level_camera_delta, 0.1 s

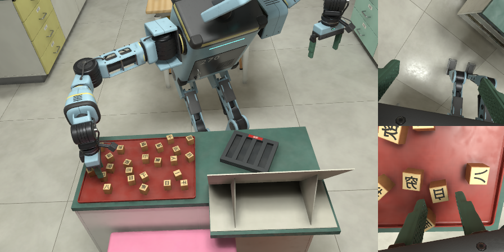R -419 988 777, 0 100 0, 20 0 -98, 40. L 481 774 1161, 0 100 0, -92 0 -40, 110. Base. Camera 1056, -6 71 71, 100 8 0

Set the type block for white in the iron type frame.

R502500502501500500500 L500500500 B500500500
